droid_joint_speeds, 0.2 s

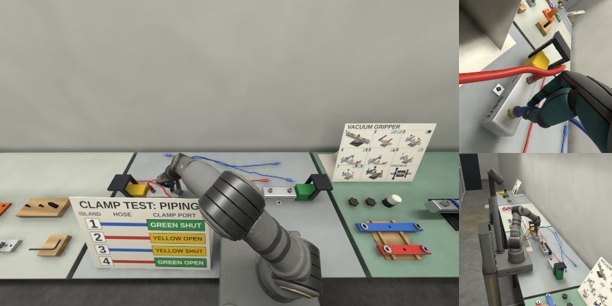R joints -74 33 -30 101 -110 -31 89, 354 419 100, 12 -1 -99, 11 99 0, 1, tips 12 29 104, 14 48 106, 5 38 53. Torso joints 581. Base. Camera 17 159 701, 66 0 -75, -1 -100 0

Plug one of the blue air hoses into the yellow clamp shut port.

[-0.01, 0.00, 0.01, 0.01, 0.01, 0.02, 0.00, 1.00, -0.003, -0.005, 0.003, -0.005, 0.006, 0.006, 0.000, 0.000, 0.000, 0.000, 0.000, 0.000, 0.00]
